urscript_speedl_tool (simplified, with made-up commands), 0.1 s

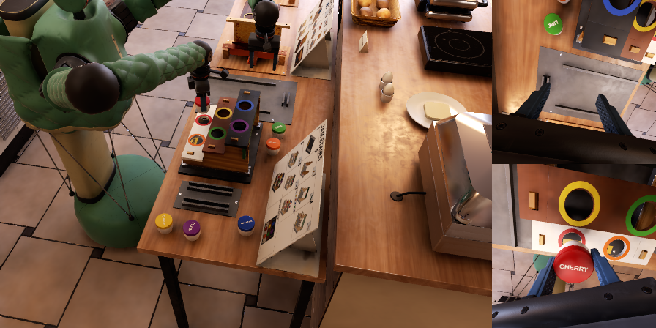R -140 982 1165, 0 100 0, 22 0 -98, 54. L 83 906 1296, 0 100 0, -99 0 17, 75. Base. Camera 1150, 2 75 66, 100 -2 0

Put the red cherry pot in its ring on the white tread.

right: speedl(in_tool([-0.001, -0.006, 0.075, 0.00, 0.00, 0.00]), a=5)
right: rq_move(143)
left: speedl(in_tool([0.000, 0.000, 0.000, 0.00, 0.00, 0.00]), a=5)
left: rq_move(81)
set_base([0.000, 0.000, 0.00])
